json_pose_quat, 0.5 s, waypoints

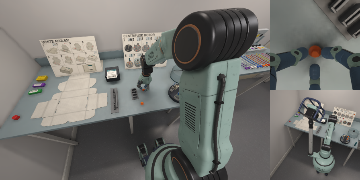R 449 -11 913, 0 1 -100, 99 16 1, 25, tips 0 -21 146, 18 10 147, -18 10 147. Base. Head -17 53. Camera 45 188 1477, 57 -18 -80, -29 -96 0
{"arm": {"position": [0.449, -0.011, 0.913], "rotation": [0.000, -0.646, -0.763, -0.004], "gripper": 0.025, "thumb": [0.000, -0.021, 0.146], "index": [0.018, 0.010, 0.147], "middle": [-0.018, 0.010, 0.147]}, "base": [0.000, 0.000, 0.000], "head": [-0.297, 0.926]}

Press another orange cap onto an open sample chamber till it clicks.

{"arm": {"position": [0.449, -0.011, 0.901], "rotation": [-0.001, -0.646, -0.763, -0.004], "gripper": 0.023, "thumb": [0.000, -0.019, 0.146], "index": [0.016, 0.009, 0.147], "middle": [-0.016, 0.009, 0.147]}}
